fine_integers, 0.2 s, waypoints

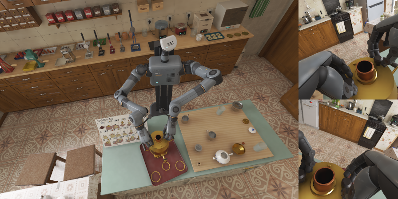R 682 -131 278, -3 34 -94, 99 12 1, 23, tips 14 27 123, 25 68 124, 6 65 124, -13 41 58. L 638 -30 280, 4 -35 -94, -99 -11 0, 20, tips 21 -32 123, 25 -67 124, 6 -69 124, -13 -41 58. Base. Camera 1034 -65 1238, -60 -7 -80, -1 100 -8
68172,-13092,27816,-19047,-21455,-3373,2275,1416,2722,12311,2541,6760,12415,560,6533,12383,-1337,4112,5779,63848,-2954,27955,21435,-19230,3846,1964,2144,-3196,12286,2538,-6735,12424,560,-6884,12361,-1337,-4112,5809,0,0,0

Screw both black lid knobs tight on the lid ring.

68246,-13104,27895,-16354,-23303,-3035,2301,1417,2740,12304,2522,6707,12414,560,6493,12358,-1346,4132,5786,63887,-3101,27925,23688,-16827,4295,1861,2136,-3229,12276,2516,-6703,12413,560,-6799,12332,-1326,-4143,5739,-3,0,-5
